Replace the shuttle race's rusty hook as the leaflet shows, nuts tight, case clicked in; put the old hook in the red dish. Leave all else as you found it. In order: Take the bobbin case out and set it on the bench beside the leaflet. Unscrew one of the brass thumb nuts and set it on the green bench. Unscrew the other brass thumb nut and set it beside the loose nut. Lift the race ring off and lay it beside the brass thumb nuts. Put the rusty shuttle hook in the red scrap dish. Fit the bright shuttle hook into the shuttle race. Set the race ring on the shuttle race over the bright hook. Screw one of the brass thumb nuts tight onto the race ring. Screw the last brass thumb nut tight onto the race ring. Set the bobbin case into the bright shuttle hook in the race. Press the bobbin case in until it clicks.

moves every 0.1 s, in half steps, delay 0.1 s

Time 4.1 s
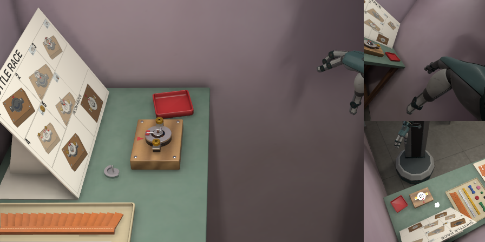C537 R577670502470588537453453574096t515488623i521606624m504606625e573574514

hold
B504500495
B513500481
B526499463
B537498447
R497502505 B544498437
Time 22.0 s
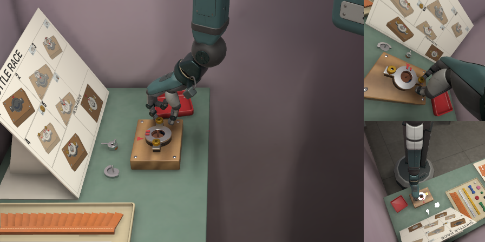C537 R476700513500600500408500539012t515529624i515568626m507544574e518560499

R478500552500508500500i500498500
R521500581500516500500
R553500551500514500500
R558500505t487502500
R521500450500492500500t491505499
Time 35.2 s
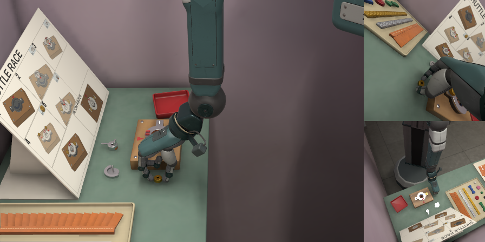C537 R476711478500600500401500513005t515533624i516563625m506543571e514571477

R500470500t500501500i500499500m500500497
R500456500t500498500i499502500m500501498
R499440502m500501500
R500432507500502500500
R499438521500506500500t500501500i500499500m500500501
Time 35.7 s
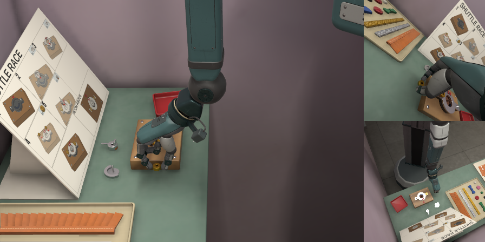C537 R476698479500600500401500513008t515531624i515564625m506544569e512558477

R499456537500508500500t500499500m500500502
R495476558500512500500m500500502
R493494573500516500500i500500501m500500502
R496512568500516500500t500499500m500500502
R497524555500512500500m500500502
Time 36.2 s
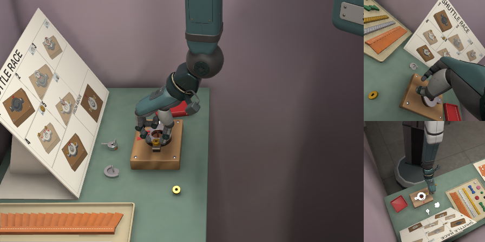C537 R475693493500600500403500524009t515530624i515564626m506544571e514553487

R499530532m500500502
R500528516m500500502
R501520505500500500500m500500502
R501512503
R500506500
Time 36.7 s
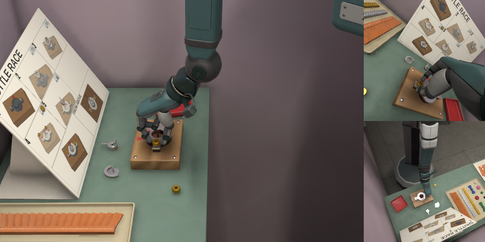C537 R475699497500600500404500527009t515530624i515564626m507543574e515559489

R500502500500500500500
hold
hold
R506500520500504500500
R512500538500510500500
R525500529
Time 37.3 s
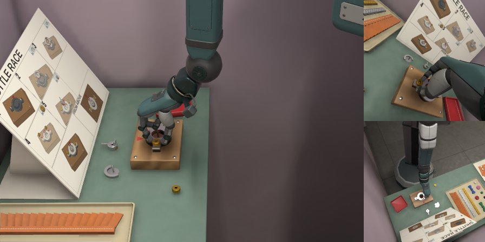C537 R476700501500600500405500530009t515530624i515564626m507543574e516560492

R529500501
R511500455500490500500
R481500423500482500500
R454500442500484500500
R447502484501494498500i501491498
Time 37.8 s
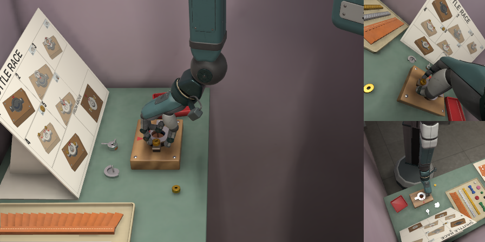C537 R475700492500600500403500523010t515530624i515566626m507543574e514560486

R469498547500508500500
R510500583498518499500i500500499
R545500557500516500500i500501500
R556500513501506503500t487504500
R530502450500490500500t493504499
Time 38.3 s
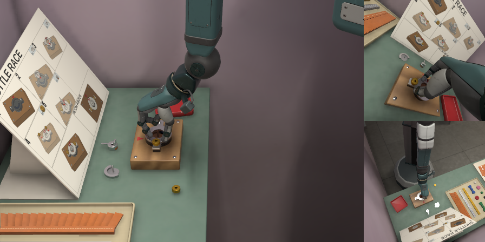C537 R478700502500600500405500532011t517528624i515564625m507544574e516559493

R491500418500480500500t498501500
R455500443
R446502488i501491498
R468498549500508500500i500497500
R510498581500518500500i500499500
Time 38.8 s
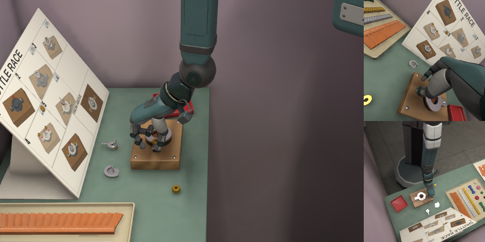C537 R470700495500600500403500525010t519528625i515564625m507543574e514560488

R547500557500516500500
R558500512500504500500t487506500
R531502453500490500500t494505499
R489500418500480500500t499502499
R455500443t499500500
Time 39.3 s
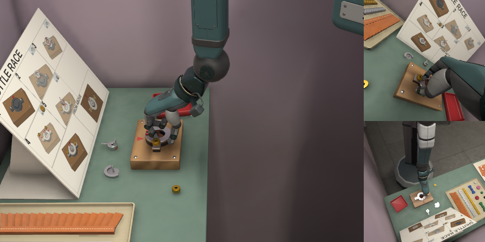C537 R477699495499600500403499526013t515530624i514572626m507544574e514559488

R447500487i501491499
R470498550500508500500i500498499
R510500581500518500500
R545500557500514500500i500501500
R556500513t490507499
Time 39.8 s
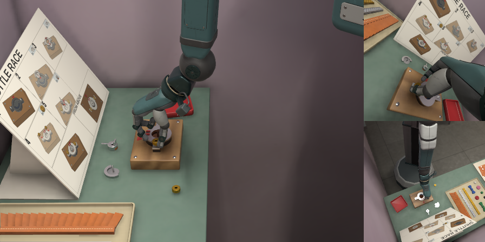C537 R475699502500600500405500531014t519525625i515564625m507544574e516560493

R532500451500490500500t495505499
R491500418500482500500t498502499
R455500443500484500500
R446502488500494500500i501490499
R468498549500508500500i500497499
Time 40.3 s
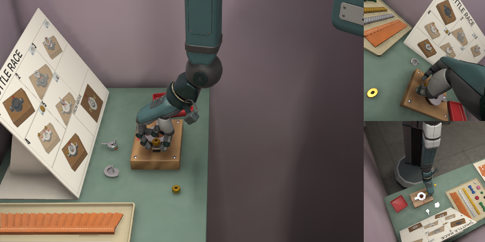C537 R472700492500600501403500523010t515530624i515565626m507543574e514560486

R509500582500518500500i500499500
R545500557500516500500
R557500514t487504500
R531500453500490500500t494505499
R490500417500480500500t498501500
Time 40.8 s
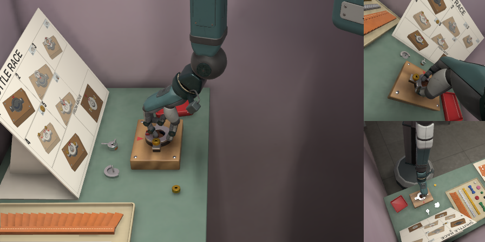C537 R479700499500600500404500529011t516529624i515565626m507543574e515559491

R454500442500484500500t499501500
R447502487500496500500i501491498
R470498550500508500500i500498499
R511498582500518500500
R545498557500516500500
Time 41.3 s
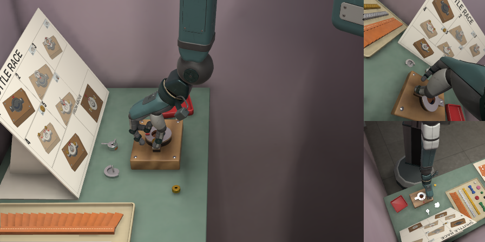C537 R472700499500600500404500529015t530524625i515564625m507543574e515560490

R556500513502506501500t488505500
R529502452500490500500t494504499
R491500418500480500500t498501500
R455500443i500499500
R447502487i501491499
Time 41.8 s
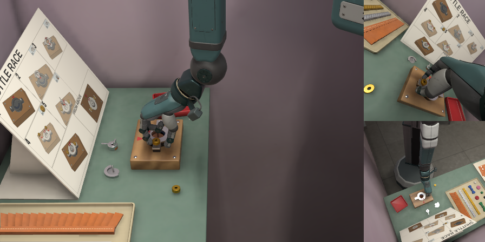C537 R475700492500600500403500524011t515529625i515566625m507543574e514559486

R468498549500508500500i500497500
R509498582500518500500i500499500
R531500561
R530500523t488506499
R519502500500500500500t494506498
